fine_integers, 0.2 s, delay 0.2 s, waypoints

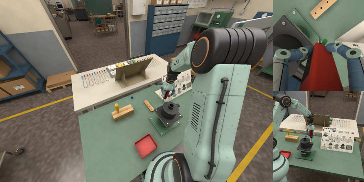R 441 -192 231, 0 -1 -100, 54 -84 1, 36, tips 0 -22 144, 25 12 145, -25 13 145. Base. Camera 46 185 790, 66 -22 -72, -31 -95 0
44108,-19249,23088,30047,8740,11,3628,0,-2225,14368,2549,1208,14526,-2495,1263,14531,0,0,0

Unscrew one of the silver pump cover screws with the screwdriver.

39732,-22114,29974,25735,17947,-81,2134,0,973,12263,-2221,-1053,10229,2366,-967,10133,40,40,1
